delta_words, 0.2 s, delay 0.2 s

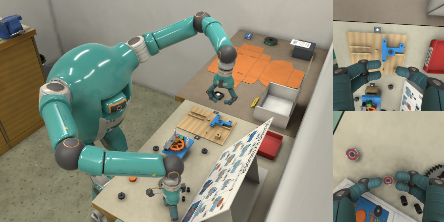R 20 929 580, 0 100 0, -20 0 98, 25, tips 0 -22 130, 12 20 130, -12 21 131. L 243 797 1027, 1 100 -1, 85 -1 -52, 26, tips 0 22 130, 12 -21 131, -12 -21 131. Base. Camera 1783, 0 64 77, 100 -1 0

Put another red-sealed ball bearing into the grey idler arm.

R right 0 close 12t500507500i500495500m500495500 L open 1t500500500i500500500m500500500 B500500500
